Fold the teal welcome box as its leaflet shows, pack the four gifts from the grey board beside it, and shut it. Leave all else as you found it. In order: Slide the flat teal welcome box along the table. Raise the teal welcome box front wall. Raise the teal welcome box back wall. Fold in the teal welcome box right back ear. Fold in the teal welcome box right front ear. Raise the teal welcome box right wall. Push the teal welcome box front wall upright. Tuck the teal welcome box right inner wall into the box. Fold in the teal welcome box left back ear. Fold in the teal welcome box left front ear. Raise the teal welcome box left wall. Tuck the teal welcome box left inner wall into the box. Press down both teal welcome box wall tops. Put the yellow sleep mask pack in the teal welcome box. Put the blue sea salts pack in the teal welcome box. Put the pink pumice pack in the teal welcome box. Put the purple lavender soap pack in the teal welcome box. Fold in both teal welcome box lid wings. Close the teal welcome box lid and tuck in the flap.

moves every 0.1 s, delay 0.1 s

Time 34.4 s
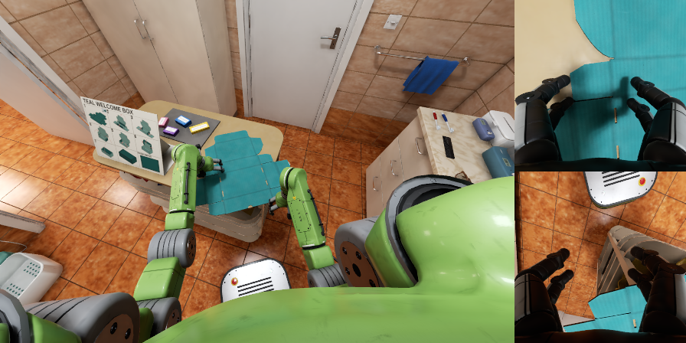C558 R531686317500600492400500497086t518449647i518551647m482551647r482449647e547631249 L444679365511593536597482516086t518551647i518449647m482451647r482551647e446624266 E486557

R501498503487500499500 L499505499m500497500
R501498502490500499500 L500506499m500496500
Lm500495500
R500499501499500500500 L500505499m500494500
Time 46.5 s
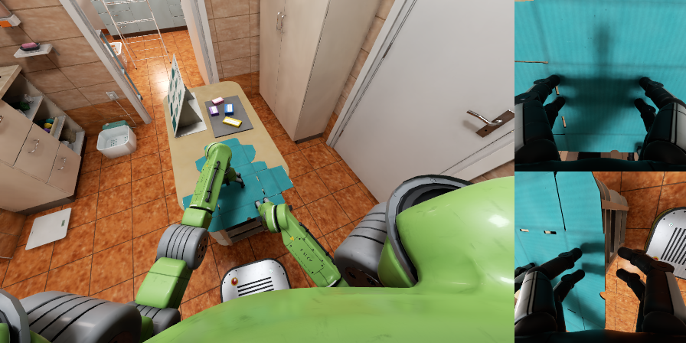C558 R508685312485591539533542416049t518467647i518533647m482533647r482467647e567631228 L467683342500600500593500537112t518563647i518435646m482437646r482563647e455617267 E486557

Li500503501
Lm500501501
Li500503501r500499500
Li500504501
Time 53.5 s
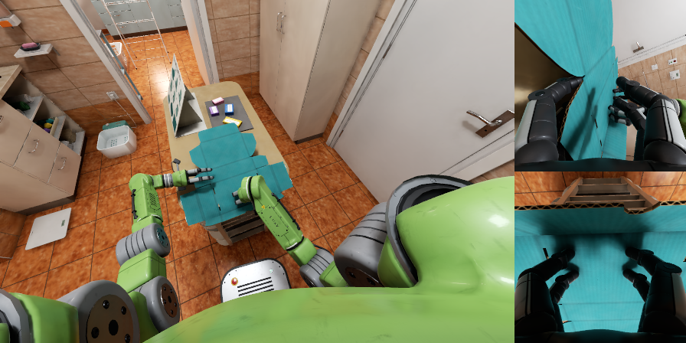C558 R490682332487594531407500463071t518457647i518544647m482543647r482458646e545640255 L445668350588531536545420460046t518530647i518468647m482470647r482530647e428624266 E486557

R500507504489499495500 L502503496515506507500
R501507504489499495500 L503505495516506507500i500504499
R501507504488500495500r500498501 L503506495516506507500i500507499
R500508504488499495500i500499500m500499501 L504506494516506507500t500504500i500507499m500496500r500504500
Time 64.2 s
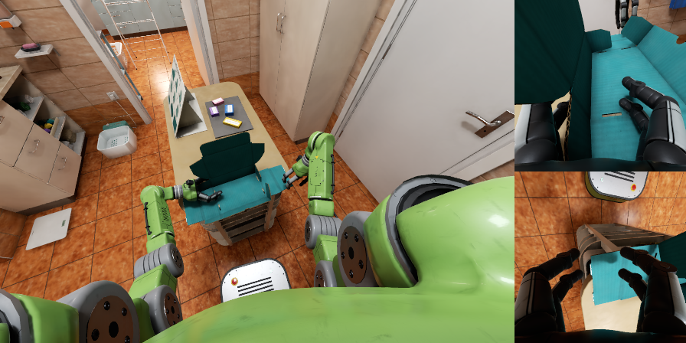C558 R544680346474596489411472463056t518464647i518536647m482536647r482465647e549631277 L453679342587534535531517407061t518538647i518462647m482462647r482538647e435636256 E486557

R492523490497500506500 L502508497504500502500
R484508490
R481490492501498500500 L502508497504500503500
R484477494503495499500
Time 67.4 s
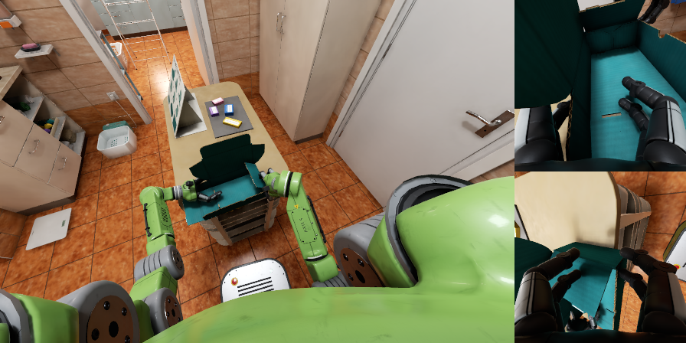C558 R511667338477587545539550423056t518464647i518536646m482537647r482461647e550635241 L453678341587534536531521407061t518538647i518461646m482462647r482537647e435636255 E486557

R489505501493481495500r500503500
R489505501492482494500 Li500506500
R490505501491483493500r500504500
R491506501490484491500m500495499r500504500
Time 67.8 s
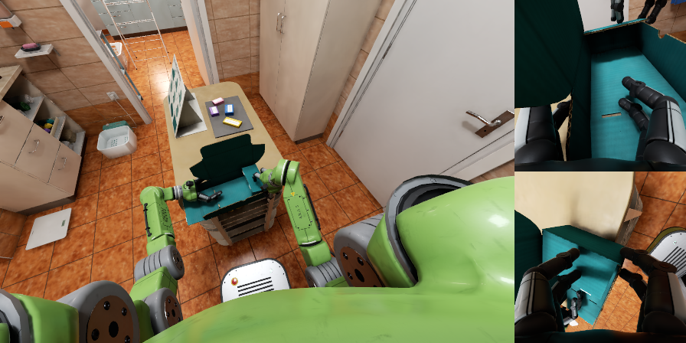C558 R507668338475592529562538432056t518464647i518536646m482537647r482462647e547634251 L453678341587533536531521407061t518538647i518462647m482462647r482537647e435636255 E486557

R493506502490484491500 Lr500503501
R494505501491483491500r500503500
R495506500492482491500
R496506499494481491500r500499500
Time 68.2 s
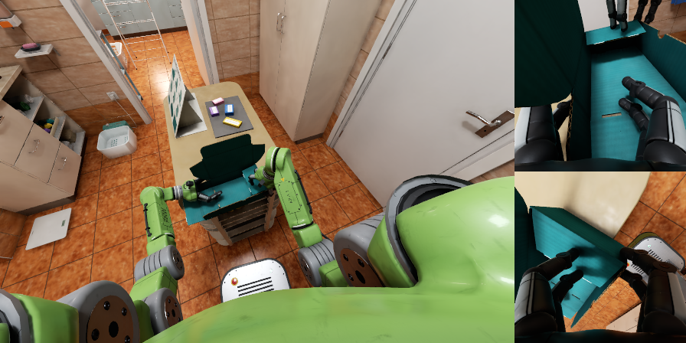C558 R505670337482598513581522446056t519463647i518536646m482535646r482465647e543631261 L453678341587533537531521407061t518538647i518462647m482462647r482538647e436636255 E486557

R497505499495480492500t500501500m500496500
R498504498496479493500
R499504497497478494500m500498501
R501504496498478495500m500500501 Lr500503501
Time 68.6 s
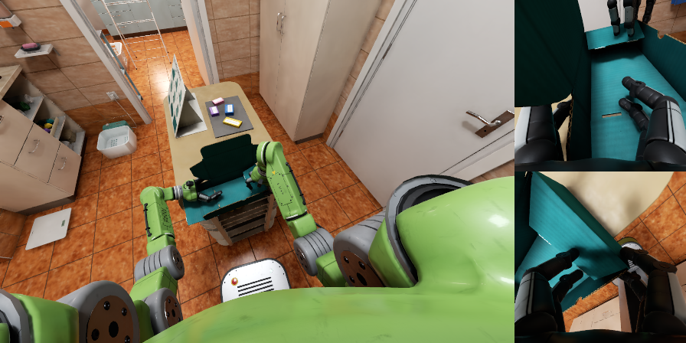C558 R504671336490599504595511472057t519463646i518536646m482533646r482464647e541627266 L453678341587533537531521407060t518538647i518462647m482462647r482538647e436636255 E486557

R503503496499478496500 L502508498
R506502497499478497500m500501500
R509501499499480497500m500502500 Li500505499
R508500505500482497500t499502500m500503500
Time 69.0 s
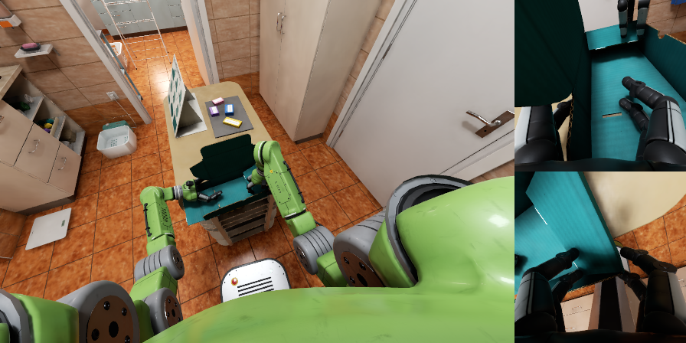C558 R506672335494600500600506503057t519463647i518536646m482534647r482464647e541625266 L453678341587533537531521407060t518538647i518463647m482462647r482538646e436636255 E486557

R504500510500484498500
R496500513500482497500
R491501512501480495500t500503500
R492501508501487496500
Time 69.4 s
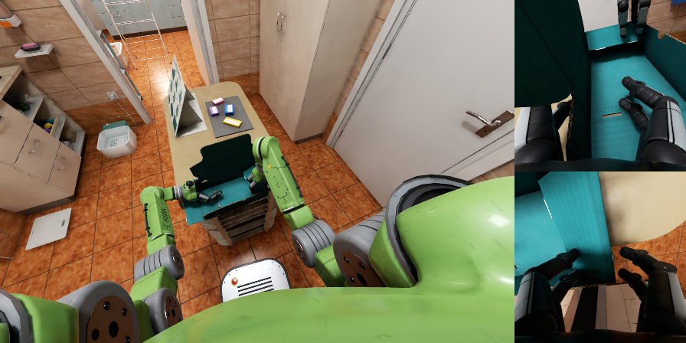C558 R505671339499600500595501530055t518465646i518536646m482536647r482464647e538622271 L453678341587533537531521407060t518538647i518462646m482462647r482538646e436636255 E486557

Rt501501500
Rt501500500
Li500504500
R500502500t500503500i500497500m500497500r500503500
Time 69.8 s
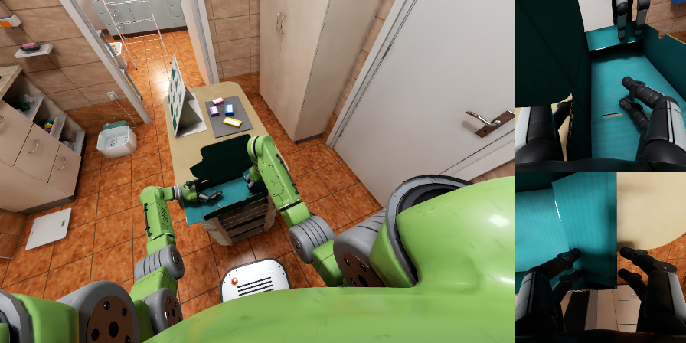C558 R504671340500600500594500533054t518466646i518536646m482536647r482464647e537622272 L453678341587533536531521407060t518538647i518463646m482462647r482538646e436636255 E486557

R501506501501500499500t500505500i500495500m500495500r500505500
R501510501t500504500m500495500
R501512501501500498500t500501500i500499500m500498500r500501500
R501512501501500497500t500509498i500487497m500487497r500513497
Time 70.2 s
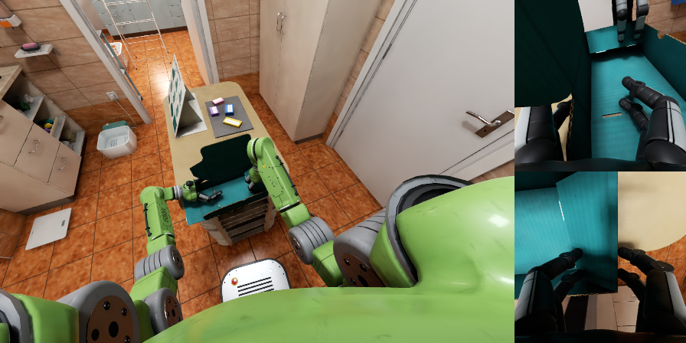C558 R505675340502600501594498534046t518470646i518532647m482532647r482468647e537623271 L453678341587533537531521407060t518538647i518462647m482462647r482538646e436636255 E486557

R502511500501500497500t500505499i500491498m500491498r500508498
R502511500501500497500t500506499i500492498m500491498r500508498 Li500504500
R501511500501500497500t500505500i500495500m500492499r500504500
R501510500501500497500t500506499i500493499m500490498r500506499
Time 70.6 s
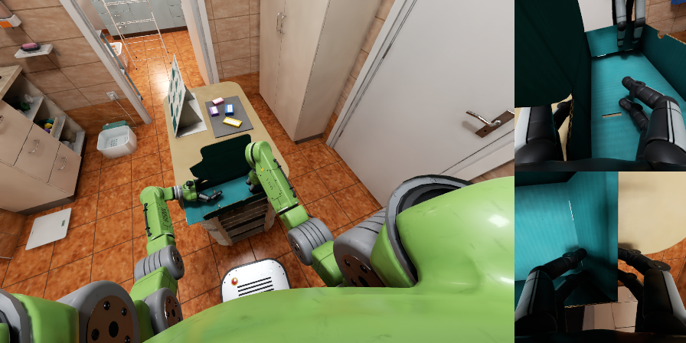C558 R505678341506600503594493534032t518476645i518524645m482526646r482477645e537624271 L453678341587533536531521407060t518538647i518462647m482462647r482538646e436636255 E486557

R502508500499500500500t500506499i500491499m500488498r500508499 Lr500503501
R503506501498500504500t500507499i500489498m500487497r500509498
R504506501497500507500t500507499i500489497m500486497r500509498
R503505501497500507500t500506499i500490497m500487497r500508498
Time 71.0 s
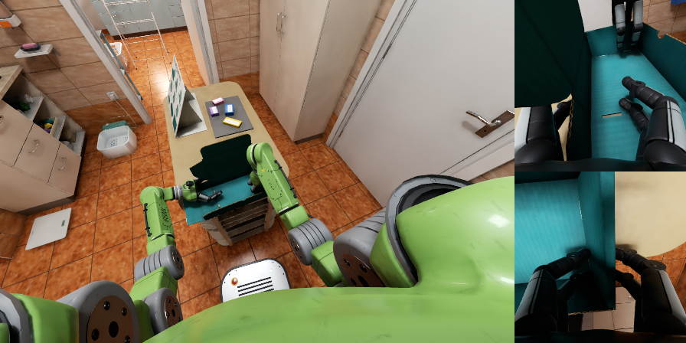C558 R507680341502600502594498534022t518481645i518518644m482520645r482483644e538625271 L453678341587533537531521407060t518538647i518462647m482462647r482538647e435636255 E486557

R504505501496500508500t500507498i500490497m500487497r500509497
R505504501495501509500t500509497r500511496
R505504501495501510500t500510496i500491497m500488496r500513495
R505504501496500509500t500511496i500491498m500488496r500514495 Li500504499
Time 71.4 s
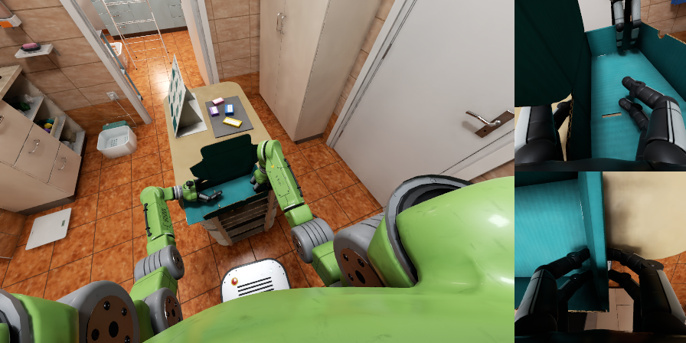C558 R508680342489599496594511533019t518480645i518515643m482517644r482482644e540626272 L454678341587533537531521407060t518538647i518462647m482462647r482538647e436636255 E486557

R504503501497500506500t500513496r500516494
R504503501t500514495i500492498m500488497r500518493
Rt500515494i500491497r500520491 Lr500504501
R503502501500500499500t500517493i500491497m500487496r500521490
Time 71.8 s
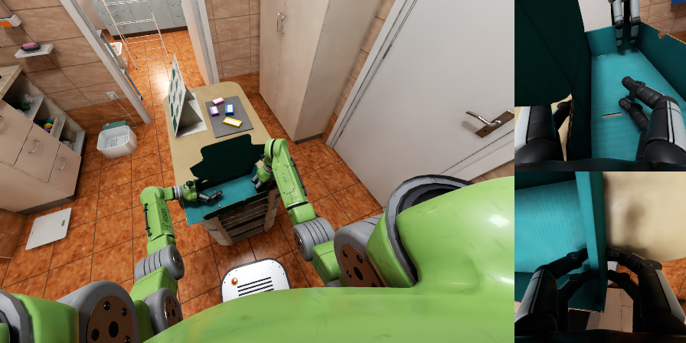C558 R508680342484599494593517533018t518479646i518513643m482515643r482481645e541626273 L454678342587533537531521407060t518538647i518462646m482462647r482538647e436636255 E486557

R502503500503500493500i500490497m500486496r500523490
R501503500505501487500t500517493i500489496m500486495r500522489
R500503499506501484500i500488495m500485494r500520490
R499503499506500485500i500487495m500484493
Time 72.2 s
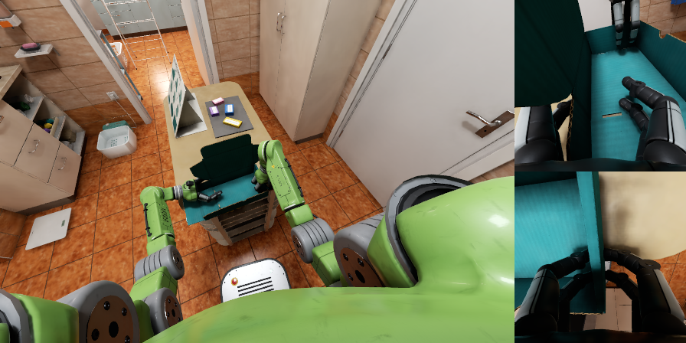C558 R509681342499600500594501533004t518489642i518510642m482512643r482491641e539625271 L453678341587533536531521407060t518538647i518462646m482462647r482538646e436636255 E486557

R499502499504500490500t500514495i500482493m500479491r500519491
Rt500515494i500481492m500477490r500520491 Li500504500
Ri500479490m500476489r500521490
Rt500516492i500478488m500474487r500521488
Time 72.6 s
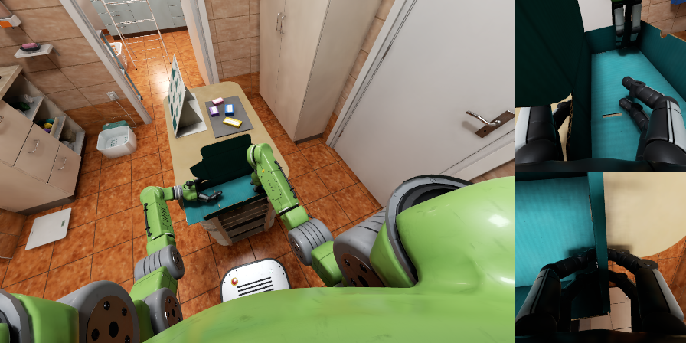C558 R509681342508600504594491534003t518490643i518509643m482511644r482492641e537625271 L453678341587533537531521407060t518538647i518462647m482462647r482538647e436636255 E486557

Ri500477488m500473486r500523487
Rt500517491i500476487m500472485r500524486
R501503500m500473486r500523487
R502502500t500516492i500478488m500475487r500522488
R502501500499500501500t500511495i500484493m500481492r500516492
R502499500499500502500t500504499i500494498m500493498r500506498
R501498500499500503500t500499500i500501500m500501500r500500499
R501496500499500503500r500500499
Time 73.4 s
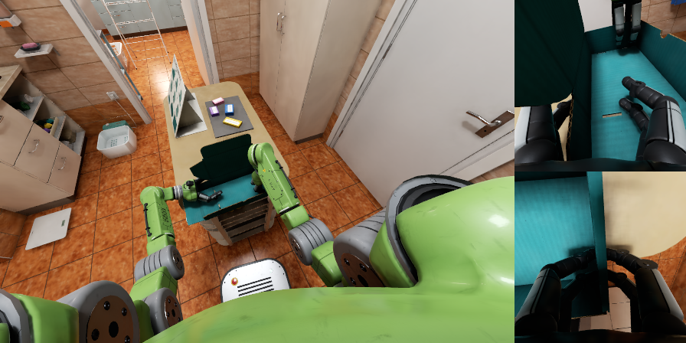C558 R509680342506600503594493534005t518489644i518510644m482512645r482491642e538625271 L454678341587533537531521407060t518538647i518462647m482462647r482538646e436636255 E486557

R501495500499500503500t500499499i500502499m500502499r500499499
R500494500499500503500t500499499m500502499r500499499 Li500503500r500503501
R500494500499501503500t500494501i500507501m500507501r500494501
R501491498499506502500t500487502i500513502m500511502r500486503
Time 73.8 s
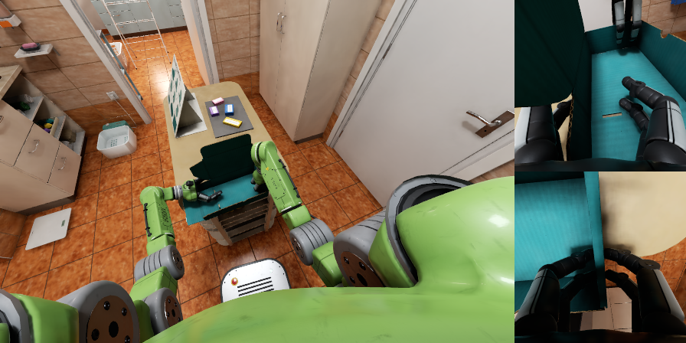C558 R509678342502600501594498534010t518487643i518512643m482514644r482489642e538624271 L453678341587533536531521407060t518538647i518462647m482462647r482538646e436636255 E486557

R503490495499512501500i500513503m500511502r500486504
R505490490499520501500t500492502i500510502m500508501r500489503
R506492486499526500500m500505501
R502495486500529500500t500498501i500503501r500497501
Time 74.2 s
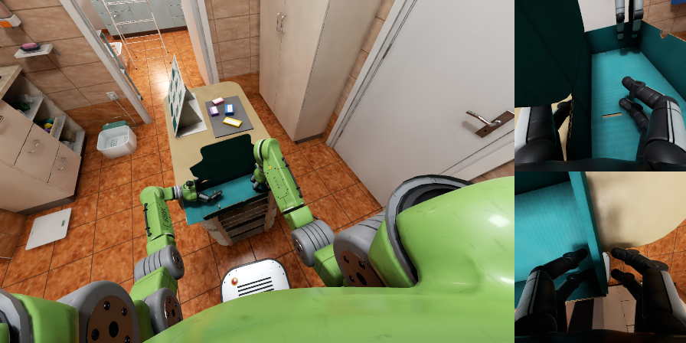C558 R510674338500600500599500513036t518474646i518526646m482526646r482475646e540624268 L453678341587533536531521407060t518538647i518462647m482462647r482538646e436636255 E486557

R496499488500528500500
R492501494499521500500
R491500501499513500500
R492500505500506500500
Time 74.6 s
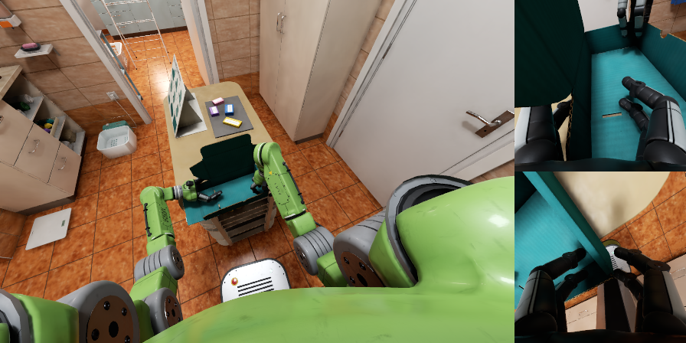C558 R508673335500600500597500477039t518473647i518528647m482527647r482473646e540626267 L453678341587533537531521407061t518538647i518462647m482462647r482538647e436636255 E486557

R494501506500503500500t500503500i500497500m500497500r500502500
R498501504t500508500i500492500m500499500r500508500
R501501501t500512500i500488500m500499500r500512500
R503501499t500502499i500496499m500494499r500504499
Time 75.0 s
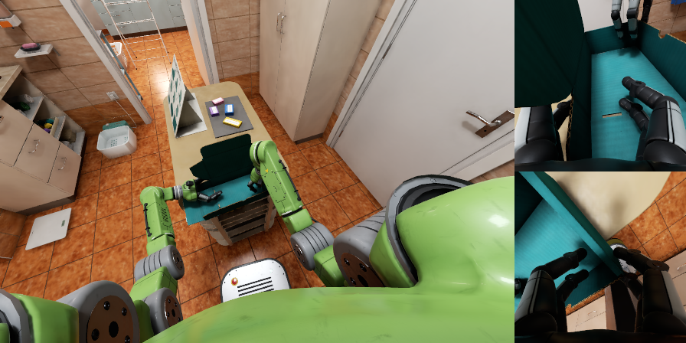C558 R507674336500600500596500473029t518478647i518523647m482529647r482477647e539626268 L453678341587533537531521407061t518538647i518462647m482462647r482538646e436636255 E486557

R503500499t500507496i500485494m500480494r500514494
R503501499t500516491i500472485m500466485r500526486
R502501499t500524487i500464479m500459478r500534480
R501500499t500519490i500470481m500469482r500523486 Li500504499
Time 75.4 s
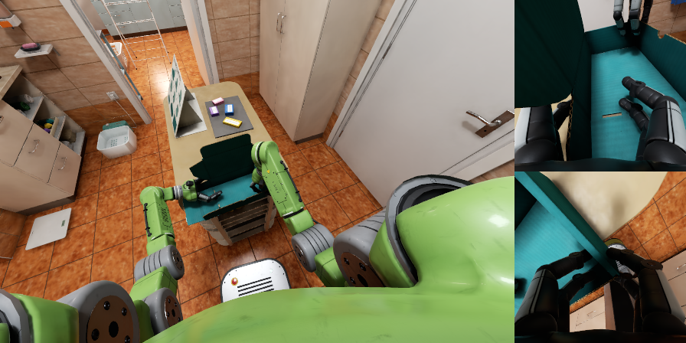C558 R508674336500600500596500473010t518487643i518513643m482515643r482492641e540626267 L453678341587533537531521407061t518538647i518462647m482462647r482538646e435636255 E486557

R501499499i500472483m500471484r500522487
R502499499
hold
R502500499 Li500503500
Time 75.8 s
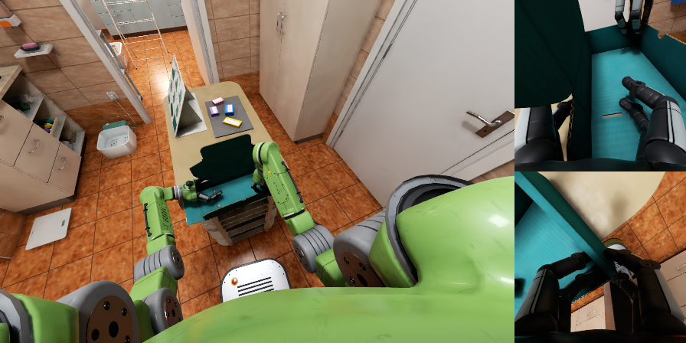C558 R509674335500600500596500473009t518487643i518512643m482514643r482492641e540626266 L454678341587533536531521407060t518538647i518463646m482462647r482538646e436636254 E486557

Rm500473485
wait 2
L502503498500500501500
L500498499498499500500r500502502
L491493496495498499500
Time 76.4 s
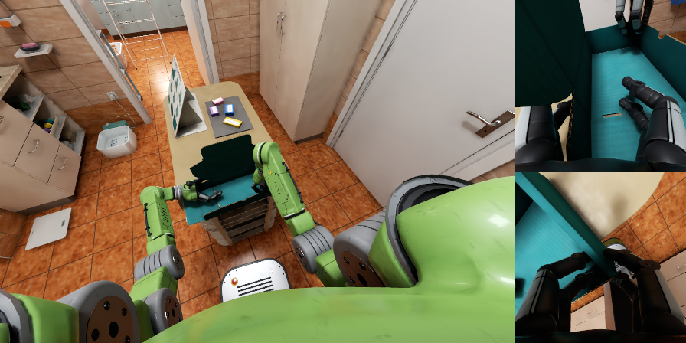C558 R509674335500600500596500473009t518487643i518512643m482514643r482492641e540626266 L454678341587534536531519407060t518538647i518463646m482462647r482538647e436635254 E486557

L478490491492497498500i500501500
R501499498 L463491485489495496500i500498500r500498499
L452493483488495495500t500497500i500503500m500503500
L447495487492497495500t500492500i500508500m500508500r500493498
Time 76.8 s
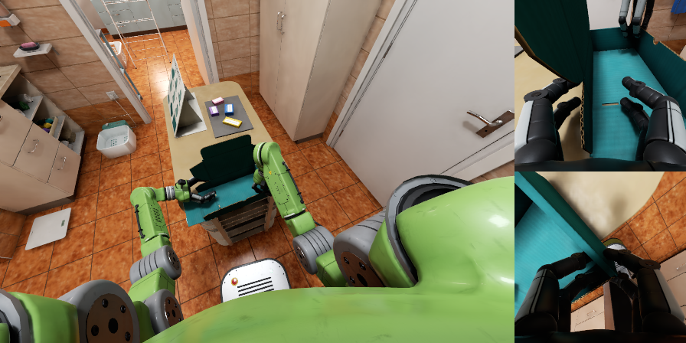C558 R509674334500600500596500473009t518487643i518512643m482513643r482492641e540626265 L442675336586535537537505407058t518538647i518464646m482462647r482539648e431633254 E486557

L449497494499501497500t500488500i500512500m500512500r500488499
L458498499508507508500t500488500i500512500m500512500r500488500
L468497501515513520500t500488500i500512500m500512500r500488500
L476495503519517528500t500488500i500510500m500512500r500488500
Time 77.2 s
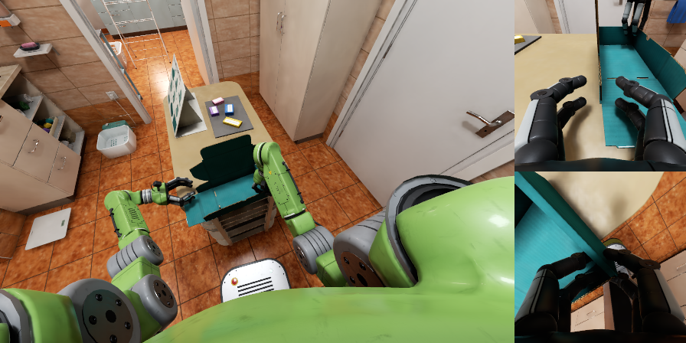C558 R509674334500600500596500473009t518487643i518512643m482514643r482492641e541626265 L423674334586537534532510406033t518525647i518476646m482474647r482528647e420627260 E486557

L481494504520519531500t500495500i500505500m500505500r500488500
L486495505521520532500t500495500i500504500m500506500r500495500
L491498506520520532500t500499500i500501500m500501500r500498500
L496501509517524530500t500494498i500508497m500509497r500493497
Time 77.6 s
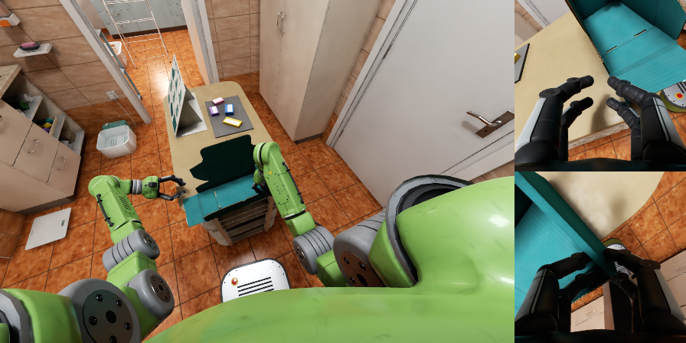C558 R509674334500600500596500473009t518487643i518512643m482514643r482492641e541626265 L414673336572564527493545411017t518516647i518484647m482483647r482517647e421627262 E486557

L501502512512529528500t500499500i500501500m500502500r500497500
L506504514509531528500t500496499i500506498m500507498r500493498
L509506515509531528500t500502501i500497501m500498501r500501501
L510506515509531528500i500498501
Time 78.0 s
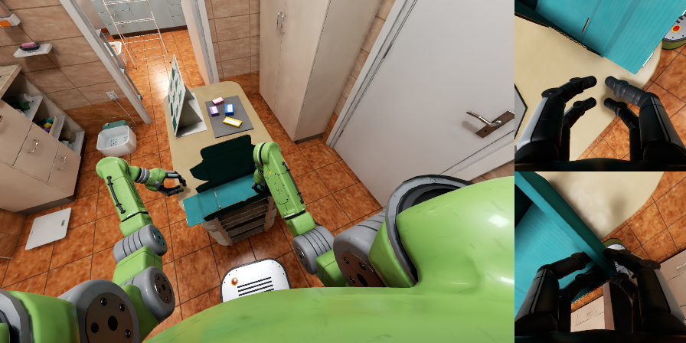C558 R509674334500600500596500473009t518487643i518512643m482514643r482492641e541626265 L414676341549586514440545434009t518513646i518488645m482488646r482512645e426628268 E486557

L510505513508529526500
L507503508506519517500
hold
hold
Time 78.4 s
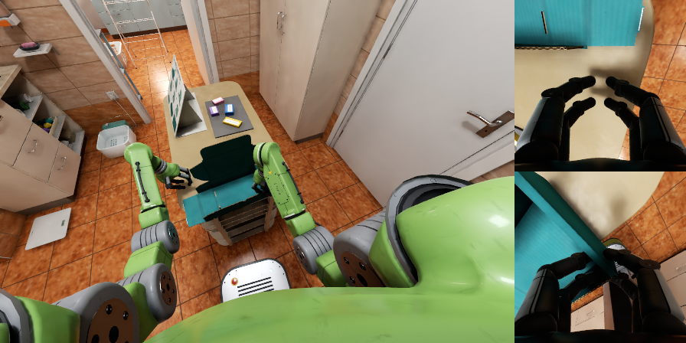C558 R509674334500600500596500473009t518487643i518512643m482514643r482492641e540626265 L416678346526596510411528463014t518515647i518485646m482486646r482514646e431630269 E486557

hold
hold
L501499499
L508502495500499500500
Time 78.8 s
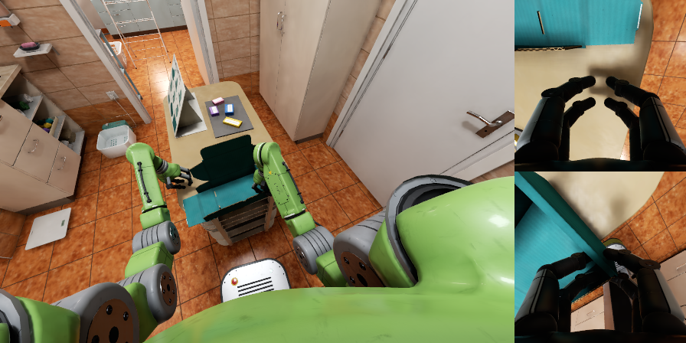C558 R509674334500600500596500473009t518487643i518512643m482514643r482492641e541626265 L416678346526596511411528463014t518515647i518485646m482485646r482514646e432630269 E486557

L518508489500498499500
L523509480502498499500
L521504471504498501500
L520500467506498504500e520521457
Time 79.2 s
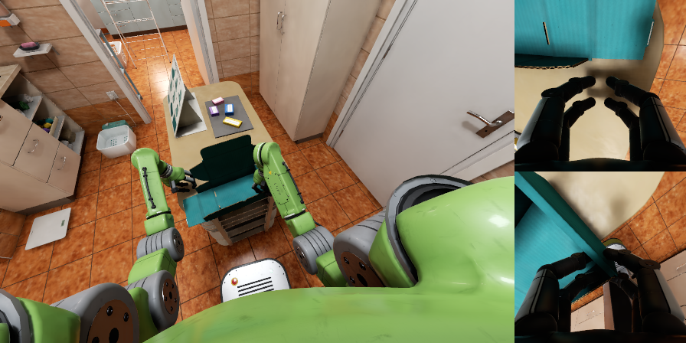C558 R509674334500600500596500473009t518487643i518512643m482514643r482492641e541626265 L423681340526596513412529462014t518515647i518485646m482485646r482514646e438635259 E486557

Re500496501 L521499468508497507500e523521454
Rt501519490i499473484m499473485r499522488 L525499472509497509500
L530498478510497510500
L534498485510497511500
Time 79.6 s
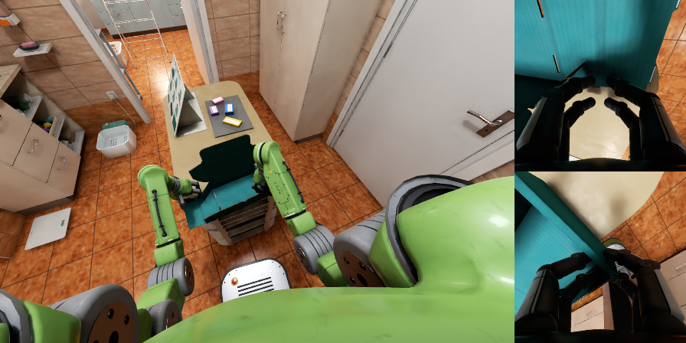C558 R509673334500600500596500474009t518487643i518512643m482514643r482493641e541624265 L432679328514596526411524461014t518515647i518485646m482485646r482514646e447642240 E486557

L536498494509497510500
L536499503508498508500
L535499511505499506500i500499500
L533500516502500505500
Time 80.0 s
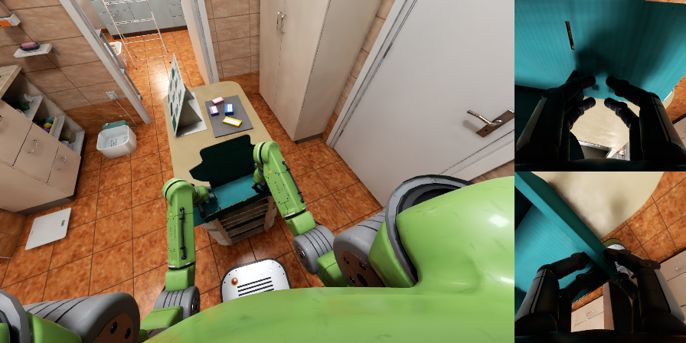C558 R509673335500600500596500473009t518487643i518512643m482514643r482492641e540624266 L446679328500593538410516460014t518515647i518485646m482486646r482514646e450643231 E486557

L530499521501500504500
L524499522500500503500m500498501
L515499519500500502500
L507499513
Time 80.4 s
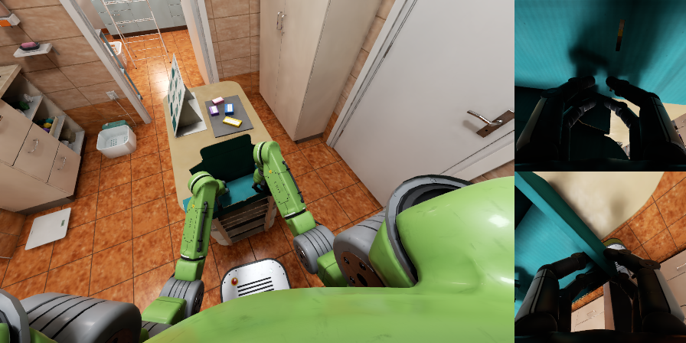C558 R509673335500600500596500473009t518487643i518512643m482514643r482492641e540624265 L457679336494592538409511460015t518515647i518485646m482486646r482514646e452642240 E486557

hold
Rt501519489i499472483m499473484r499522487 L500499500
Ri499472483m499472484r499522487
Ri499472484m499472485r499522487 Lm500498500
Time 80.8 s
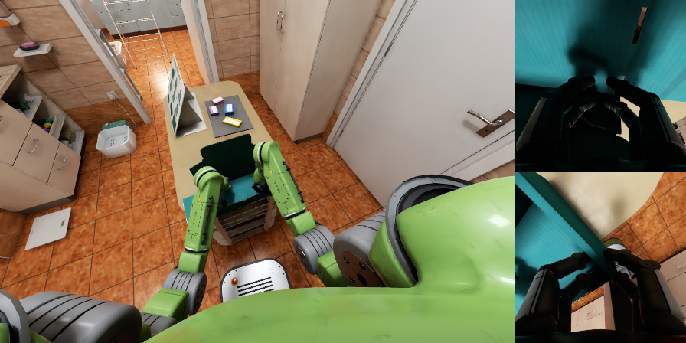C558 R509673335500600500596500473009t518487642i518512643m482514643r482492641e540624265 L459679339494592538409511460015t518515647i518485646m482485647r482514646e452642241 E486557

Ri499472484m499472485r499522487
Ri499472484m499472485r499522487
Ri499472483m499472484r499522487 L500500501
Ri499472483m499472484r499522487
Ri499472484m499472485r499522487
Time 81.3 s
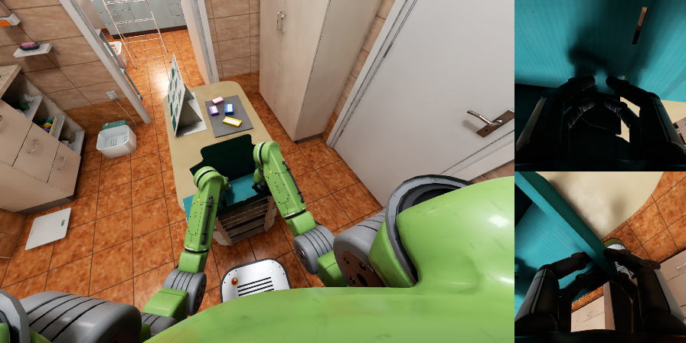C558 R509673335500600500596500473008t518487642i518512643m482514643r482492641e540624265 L458679339494592538409511460015t518515647i518485646m482485646r482514646e452642242 E486557

Ri499472484m499472485r499522487
Ri499472484m499472485r499522487
Ri499472484m499472485r499522487 L498500497m500499501
Ri499472483m499472484r499522487 L490499487498500499500
Ri499472484m499472484r499522487 L481497475497501497500t500503500i500497500m500496501r500504500
Ri499472484m499472484r499522487 L470494469494501494500t500508500i500492500m500491500r500509500
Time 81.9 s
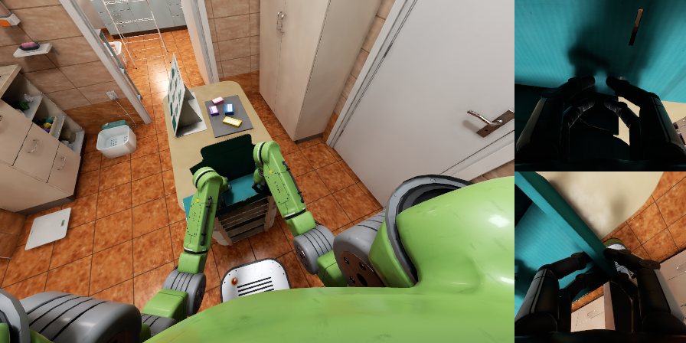C558 R509673334500600500596500473009t518487642i518512643m482514643r482492641e540624265 L456679336495593537409511460015t518515647i518485646m482484647r482514646e451642238 E486557

Ri499472484m499472484r499522487 L461492467491501493500m500491500
Ri499472484m499472484r499522487 L460493465490502492500m500495499
Ri499472484m499472484r499522487 L465496460490502492500m500499499
Ri499472484m499472484r499522487 L474500453490502491500t500506500i500494500m500495500r500506500
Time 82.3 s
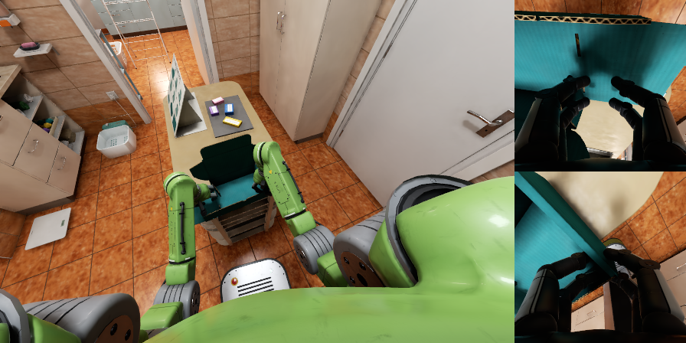C558 R509673335500600500596500473009t518487642i518512643m482514643r482492641e541624265 L441676322506596526410516460030t518523647i518477646m482476647r482523646e450641233 E486557

Ri499472484m499472484r499522487 L481503448491502491500t500511500i500489500m500490500r500511500e504497480
Ri499472484m499472484r499522487 L488504446491502492500t500512500i500488500m500489500r500512500e508498478
Ri499473484m499472484r499522487 L495504447492502493500m500492500
Ri499473484m499472484r499522487 L509503456495503496500
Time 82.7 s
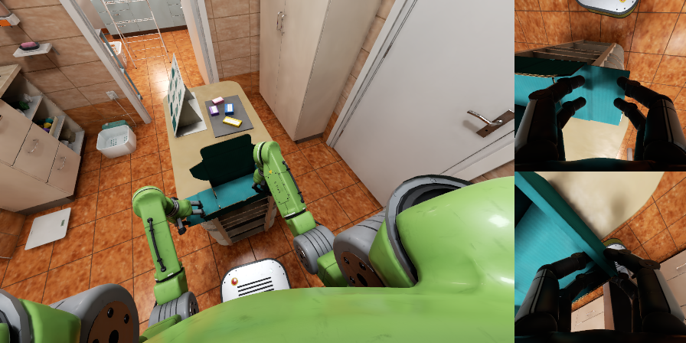C558 R509674335500600500596500473009t518487642i518512643m482514643r482492641e541624265 L434677300519597514411523461051t518534647i518467647m482467647r482533646e453640223 E486557

Ri499473484m498472484r499522487 L522503469498504499500
Ri498473484m498472484r498522487 L524501495500507500500
Ri498473484m498472484r498522487 L518500520502510500500
Ri498473484m498472484r498522487 L504501533504515500500
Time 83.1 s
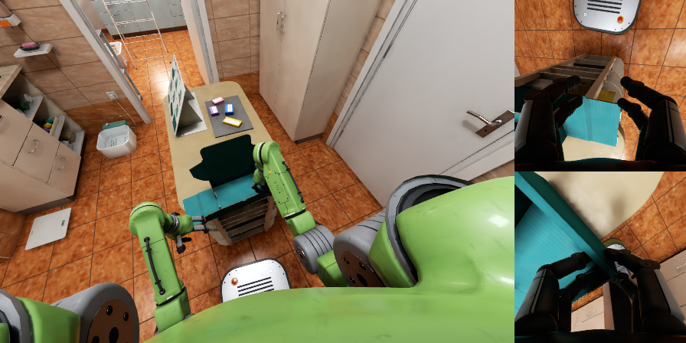C558 R509673335500600500596500473009t518487642i518512643m482514643r482492641e540625266 L441678293522597511409524467056t518536647i518465646m482465647r482536646e454639219 E486557

Ri498473484m498472484r498522487 L492502535506519500500
Ri498472484m498472484r498522487 L489501535507522500500
Ri498472484m498472484r498522487 L495500536507524500500
Rt501518490i498472484m498473484r498523487 L505499534507523501500
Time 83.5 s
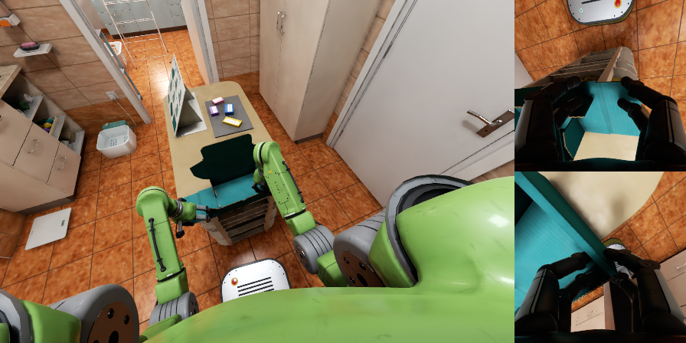C558 R509674335500600500596500472008t518487642i518512643m482514643r482492641e541624265 L440679307525596512403526497056t518536647i518464646m482464647r482536646e449641232 E486557

Ri498472484m498473484r498523487 L515498531507520501500
Ri498472484m498472484r498523487 L523499526506516501500m500499500
Ri498472484m498472484r498522487 L528499521505511501500
Ri498472484m498472484r498522487 L531499514502504501500
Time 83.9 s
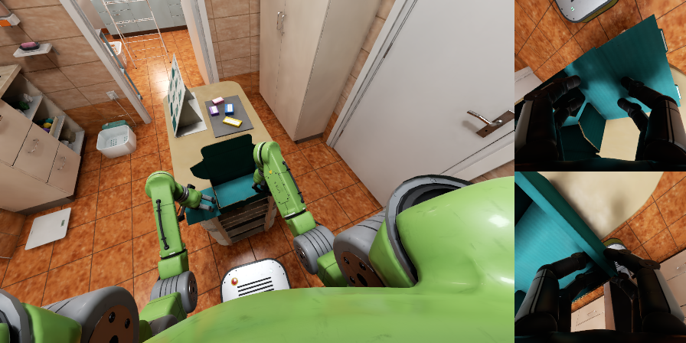C558 R509674334500600500596500473009t518487642i518512643m482514643r482492641e541624265 L446679320527595513406523526056t518536647i518464646m482465647r482536646e448641241 E486557

Ri498472484m498472484r498522487 L531499507499497500500
Ri498473484m498472484r498522487 L528498501498491500500
Ri498473484m498472484r498521487 L522499497497489501500
Ri498473484m498472484r498521487 L498499495498492500500i500497500
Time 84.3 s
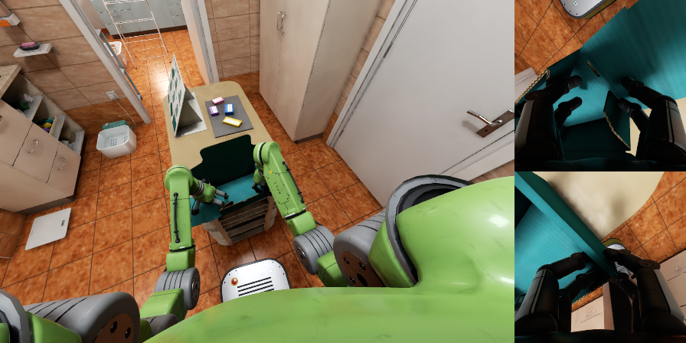C558 R509674334500600500596500474009t518487642i518512643m482514643r482492641e540624265 L458678323525596513405523520054t518536647i518466646m482464647r482536646e449641241 E486557

Ri498473484m498472484r498521488 L472500494499495498500
Ri498473483m498472484r498521487 L458500486497488497500i500497500
Ri498473483m498472484r498521487 L456499475493479498500e496500489
Ri498473484m498472484r498522487 L460496466486477498500i500500501
